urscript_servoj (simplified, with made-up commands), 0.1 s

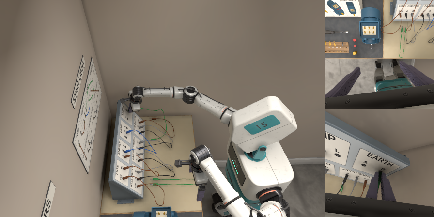R joints 97 50 -93 44 74 -79 -11, 621 -597 1024, 24 -32 -92, 8 -93 35, 10. L joints 138 23 -99 92 -45 99 -111, 365 75 1229, 0 0 -100, 0 -100 0, 128. Torso joints 387. Base. Camera 580 608 2427, -9 -64 -76, -99 17 -2
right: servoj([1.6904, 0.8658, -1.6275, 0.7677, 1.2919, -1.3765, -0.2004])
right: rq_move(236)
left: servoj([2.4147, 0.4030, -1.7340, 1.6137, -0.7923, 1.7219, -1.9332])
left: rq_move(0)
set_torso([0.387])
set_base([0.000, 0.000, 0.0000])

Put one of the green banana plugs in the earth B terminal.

right: servoj([1.6612, 0.8375, -1.6191, 0.7158, 1.2884, -1.3172, -0.2063])
right: rq_move(255)
left: servoj([2.4099, 0.3954, -1.7363, 1.6023, -0.7942, 1.7235, -1.9382])
set_base([0.000, 0.000, -0.0003])
